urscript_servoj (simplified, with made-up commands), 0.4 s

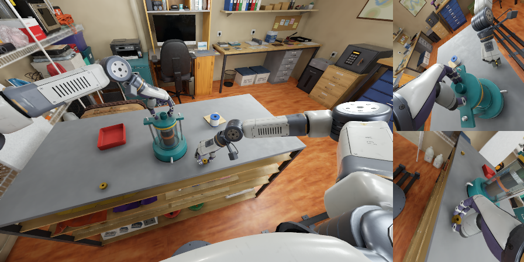R joints 86 57 -112 114 94 -33 -27, 449 -151 18, 0 0 -100, 26 97 0, 17, tips 15 31 124, 24 62 125, 5 63 126, -10 43 56, -22 42 51. L joints 99 26 -92 82 112 -59 -25, 585 1 227, 0 1 -100, -22 97 1, 40, tips 15 -19 124, 23 -74 125, 6 -75 125, -10 -40 66, -21 -39 60. Torso joints 675. Base. Camera 128 -21 569, 68 -18 -71, -26 -97 0
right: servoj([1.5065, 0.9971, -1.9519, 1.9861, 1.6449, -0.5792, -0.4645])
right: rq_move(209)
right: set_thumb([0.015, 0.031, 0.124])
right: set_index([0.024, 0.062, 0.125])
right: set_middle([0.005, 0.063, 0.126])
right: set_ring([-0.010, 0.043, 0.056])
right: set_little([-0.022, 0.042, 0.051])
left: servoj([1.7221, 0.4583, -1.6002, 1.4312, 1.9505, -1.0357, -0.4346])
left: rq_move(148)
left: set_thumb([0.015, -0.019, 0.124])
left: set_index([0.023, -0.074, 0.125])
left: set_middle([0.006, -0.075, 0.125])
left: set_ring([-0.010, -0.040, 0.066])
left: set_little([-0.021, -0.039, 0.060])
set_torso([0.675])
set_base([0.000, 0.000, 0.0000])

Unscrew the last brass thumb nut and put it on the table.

right: servoj([1.5072, 0.9982, -1.9523, 1.9895, 1.6417, -0.5792, -0.4606])
right: rq_move(248)
right: set_thumb([0.015, 0.040, 0.122])
right: set_index([0.023, 0.058, 0.124])
right: set_middle([0.005, 0.057, 0.124])
right: set_ring([-0.010, 0.044, 0.055])
right: set_little([-0.021, 0.041, 0.051])
left: servoj([1.7232, 0.4559, -1.5996, 1.4300, 1.9505, -1.0364, -0.4330])
left: rq_move(169)
left: set_thumb([0.015, -0.023, 0.124])
left: set_index([0.023, -0.069, 0.125])
left: set_middle([0.006, -0.070, 0.125])
